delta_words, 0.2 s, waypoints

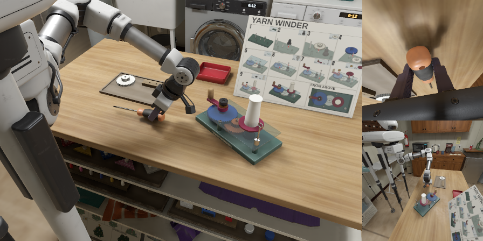R -99 614 768, -49 85 20, -37 0 -93, 32. Base. Camera 1470, -1 64 77, 100 1 0

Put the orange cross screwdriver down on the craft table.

R down 12 tipaway 0 close 10 B500500500
